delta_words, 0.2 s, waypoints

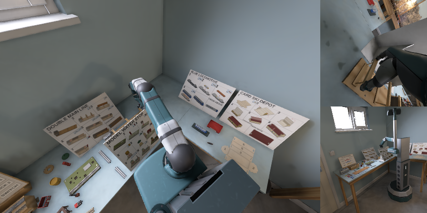R -161 782 575, -20 95 -22, 76 1 -65, 60, tips 16 -3 125, 15 99 125, 6 45 63. Base. Camera 858, 0 78 62, 100 0 0

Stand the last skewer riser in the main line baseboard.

R left 3 down 1 near 4 tipaway 0 close 15t502522501i500481502m500500500 B500500500
